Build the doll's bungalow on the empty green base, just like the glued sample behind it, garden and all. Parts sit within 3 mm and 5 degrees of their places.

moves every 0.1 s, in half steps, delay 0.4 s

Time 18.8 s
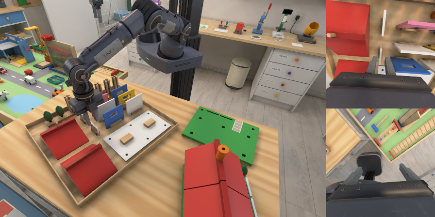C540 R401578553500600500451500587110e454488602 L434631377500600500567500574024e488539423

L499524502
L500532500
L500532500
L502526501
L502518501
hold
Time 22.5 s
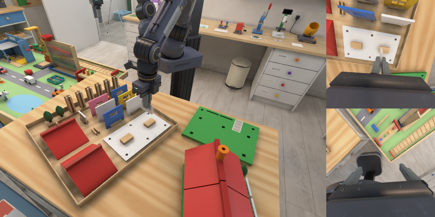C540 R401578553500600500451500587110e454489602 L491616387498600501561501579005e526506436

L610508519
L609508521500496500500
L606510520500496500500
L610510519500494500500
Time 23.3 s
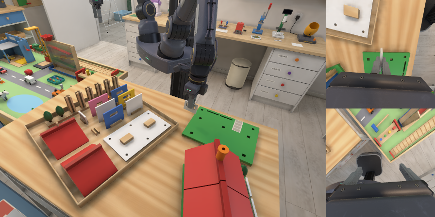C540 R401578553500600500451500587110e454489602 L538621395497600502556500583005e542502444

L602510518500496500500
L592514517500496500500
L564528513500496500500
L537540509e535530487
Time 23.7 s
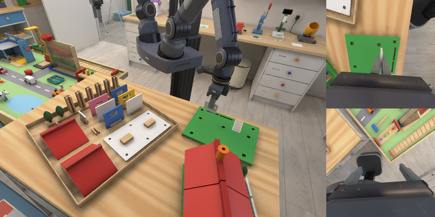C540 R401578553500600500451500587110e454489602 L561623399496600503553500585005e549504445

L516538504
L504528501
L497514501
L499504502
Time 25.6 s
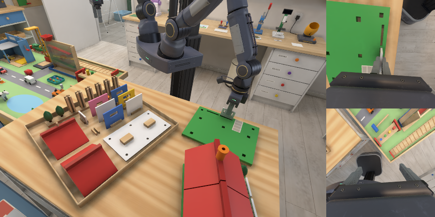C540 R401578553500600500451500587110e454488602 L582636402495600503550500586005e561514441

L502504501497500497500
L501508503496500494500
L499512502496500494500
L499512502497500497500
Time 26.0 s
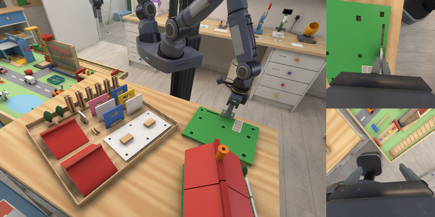C540 R401578553500600500451500587110e454488602 L582636402495600503550500587005e561515440

L499508502
hold
L499500502
hold
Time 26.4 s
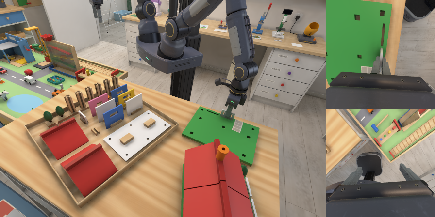C540 R401578553500600500451500587110e454488602 L582638402499600501550500587005e561515440

hold
hold
hold
L499500502
hold
hold
L499500502500500500519
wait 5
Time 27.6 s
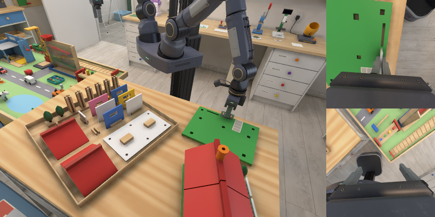C540 R401578553500600500451500587110e454488602 L582639402499600500550500587005e561515439

hold
hold
L499478502
L493460502
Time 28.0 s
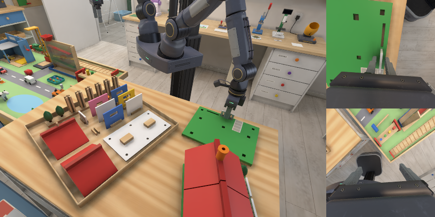C540 R401578553500600500451500587110e454488602 L582639402499600500550500587024e561515439

L466450500
L435458497500502500500
L410470497500504500500
L393482497500504500500
L388488497500504500500
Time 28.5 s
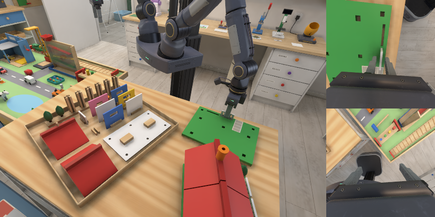C540 R401578553500600500451500587110e454488602 L582635402499600500550500587024e559513441

L389490495500504500500
L387490495500504500500
L391490496500504500500
L388488497500506500500
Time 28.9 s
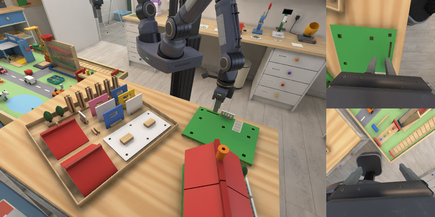C540 R401578553500600500451500587110e454488602 L564629401499600500552500585024e550506443

L389488495
L389490495499504502500
L391490496499504502500
L389490495500504500500
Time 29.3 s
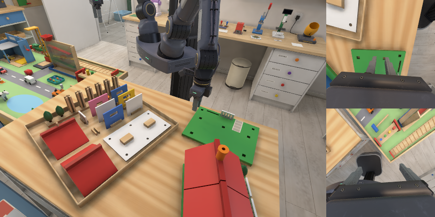C540 R401578553500600500451500587110e454488602 L540627400500600500555500584024e541503443

L389488495500504500500
L387488495499504502500
L388490497499504502500
L390490498500504500500
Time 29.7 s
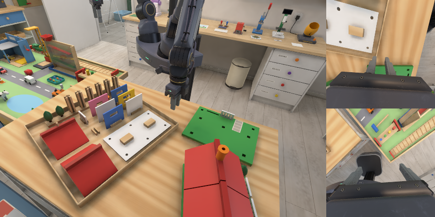C540 R401578553500600500451500587110e454488602 L515625398500600500557500582024e533503441

L386488497500504500500
L389488495500504500500
L387490495499506502500
L391494496
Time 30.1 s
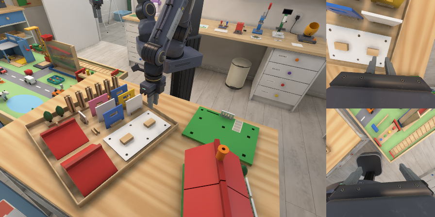C540 R401578553500600500451500587110e454488602 L491623397500600500560500580024e523505438

L391496496500504500500
L387498495498506499500
L387500495
L388500497499504502500
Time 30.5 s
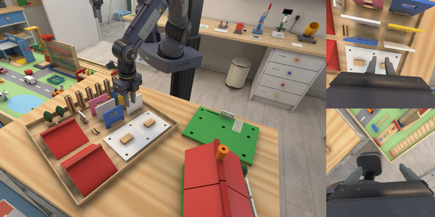C540 R401578553500600500451500587110e454488602 L467621396500600500563500578024e511510434

L391500496499504502500
L399506497500504500500
L408516496500504500500
L437534496
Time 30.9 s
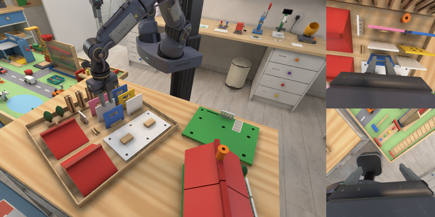C540 R401578553500600500451500587110e454488602 L443621394501600500565500576024e496518431

L467546498
L489542500
L497530501
L503514499
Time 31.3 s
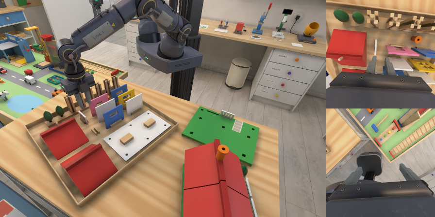C540 R401578553500600500451500587110e454488602 L421623394501600500567499574024e481531431

hold
L502498501
hold
hold
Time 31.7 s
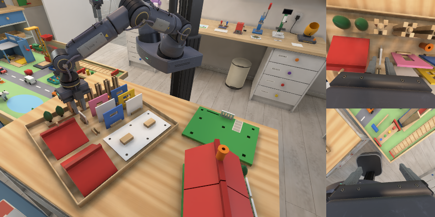C540 R401578553500600500451500587110e454488602 L416631393500600500567500574024e476538431

hold
hold
L504498501
hold
hold
L502498501
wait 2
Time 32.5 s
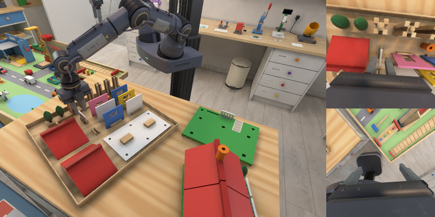C540 R401578553500600500451500587110e454488602 L416632393500600500567500574024e476539430

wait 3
L501510503
L499522502
L500530500
L500528500499500502500
L501522503
L501514503
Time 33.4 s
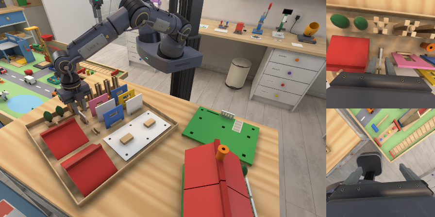C540 R401578553500600500451500587110e454488602 L416632393500600500567500574024e476539430

L501506503
hold
hold
L501498503500500500476
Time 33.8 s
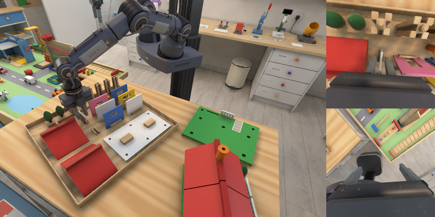C540 R401578553500600500451500587110e454488602 L416639393500600500567500574024e475542430

hold
hold
hold
hold
hold
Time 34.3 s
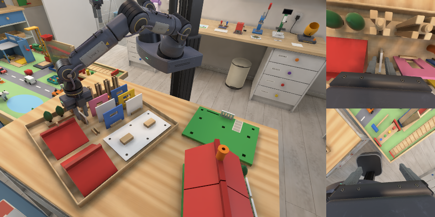C540 R401578553500600500451500587110e454488602 L416640393500600500567500574024e475543430

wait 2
L502480501
L504456501
L514430503
L526418505
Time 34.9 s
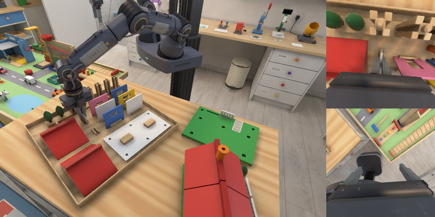C540 R401578553500600500451500587110e454488602 L416640393500600500567500574005e475543430

L545408506500498500500
L563412508
L584432509502496501500
L600458511502496501500
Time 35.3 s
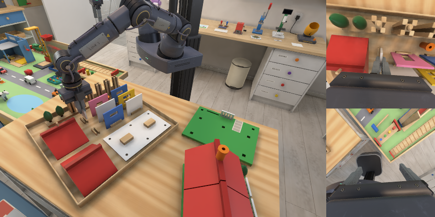C540 R401578553500600500451500587110e454488602 L418629394499600500567501574005e477537430

L610480513502496501500
L612492513502496501500
L612498513500494500500
L614500514501494498500
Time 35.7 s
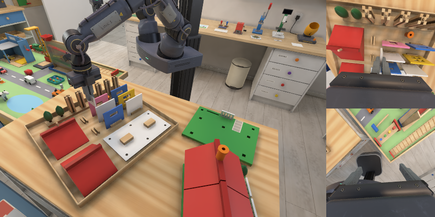C540 R401578553500600500451500587110e454488602 L432614395499600500566501575005e489521433

L614500514503496499500
L612500513502496501500
L612504513
L612506513500496500500
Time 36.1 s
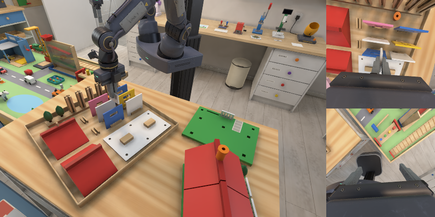C540 R401578553500600500451500587110e454488602 L456612398498600500563501578005e506509436

L612508513502494501500
L610508515
L610510515500496500500
L614510514500494500500
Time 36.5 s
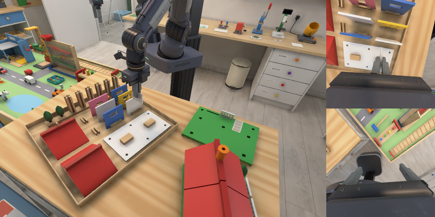C540 R401578553500600500451500587110e454488602 L480613401498600501561501579005e520502441

L610510513
L610510513502496501500
L614510514502496501500
L614510514500496500500
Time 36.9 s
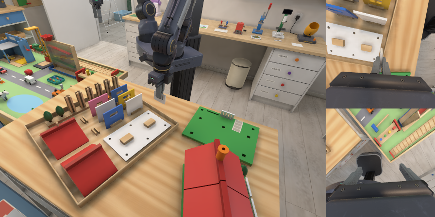C540 R401578553500600500451500587110e454488602 L504615403497600501558501582005e530498447

L612510513500496500500
L610510513500494500500
L612510513
L612510513500496500500
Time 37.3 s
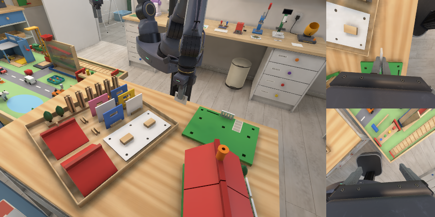C540 R401578553500600500451500587110e454488602 L528618406496600502555500583005e536496451

L603516514502496501500
L591524512500496500500
L557540508500498500500
L526550505
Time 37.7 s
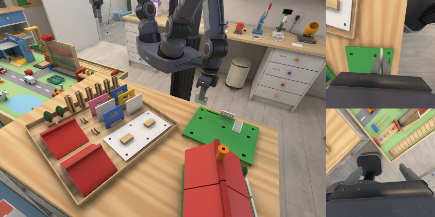C540 R401578553500600500451500587110e454488602 L552620409496600502552500585005e541497451

L508544501
L500530500
L499514502
hold
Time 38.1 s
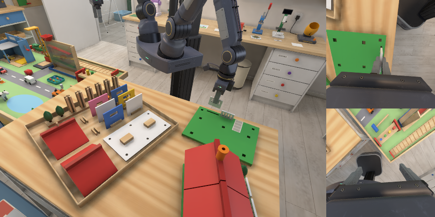C540 R401578553500600500451500587110e454488602 L568627411495600503550500587005e548502447

hold
L499498502
hold
hold
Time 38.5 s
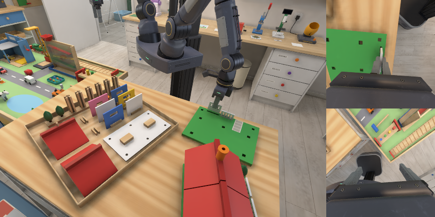C540 R401578553500600500451500587110e454488602 L568633411496600503550500586005e550507442

hold
L499500502
hold
hold
L499498502
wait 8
L502502501
L501508503
L499510502
L499508502
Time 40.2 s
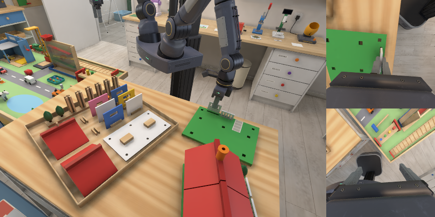C540 R401578553500600500451500587110e454488602 L568633411495600503550500586005e550507442

L500506500
L500506500
L498504499498500499500
L499502497
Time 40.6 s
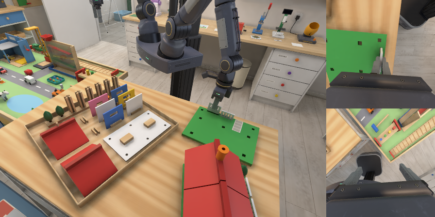C540 R401578553500600500451500587110e454488602 L568635411495600503550500586005e551507442

L503500499
L505500498498500499500
L502504501497500497500
L502508501496500494500
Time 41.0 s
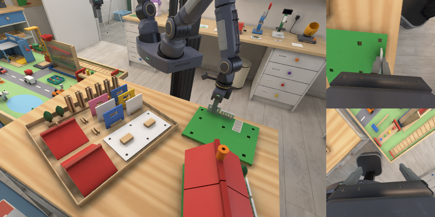C540 R401578553500600500451500587110e454488602 L568636410496600502550500587005e551508441

L499512502496500494500
L499512502498500495500
L499508502
hold
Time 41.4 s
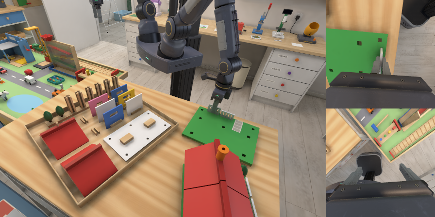C540 R401578553500600500451500587110e454488602 L568637410497600501550500587005e551509440

hold
L501500503498500499519
hold
L501500503500500500500
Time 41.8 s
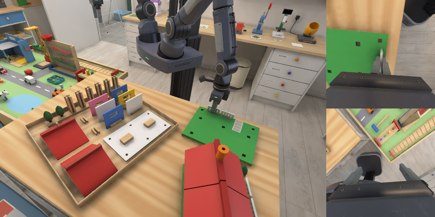C540 R401578553500600500451500587110e454488602 L568639410500600500550500587005e550510439

hold
hold
hold
hold
hold
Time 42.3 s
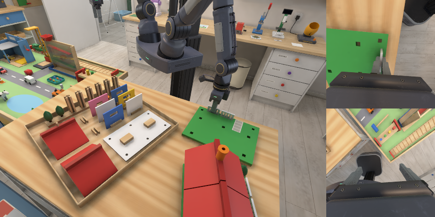C540 R401578553500600500451500587110e454488602 L568639410500600500550500587005e550509439

L497480501500500500511
L492460504
L468450512503502503500
L440454523505504508500
L416464531507504511500
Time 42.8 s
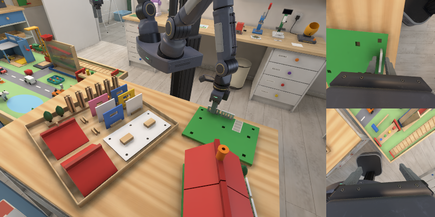C540 R401578553500600500451500587110e454488602 L568639411500600500550500587024e550510439

L401476536509504512500
L390482539510504512500
L390482539510506512500
L390482539508506514500
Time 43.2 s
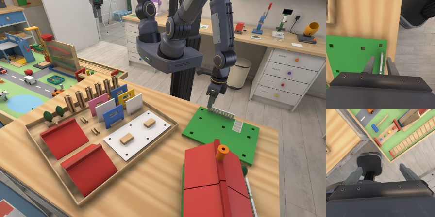C540 R401578553500600500451500587110e454488602 L561630413497600502551500586035e546503445

L395482536508504514500
L395482536510504512500
L394480538510506512500
L392480539510506514500
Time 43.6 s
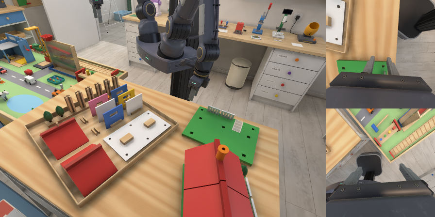C540 R401578553500600500451500587110e454488602 L538626420489599509554499584035e541498450

L394482538510504514500
L395482536508504514500
L395480536508506514500
L393480537510506514500
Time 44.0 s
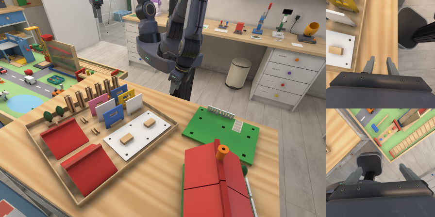C540 R401578553500600500451500587110e454488602 L515622428481597516558498582035e537495453

L393480537510504514500
L396480539510504512500
L397480537509506512500
L393480537508506514500
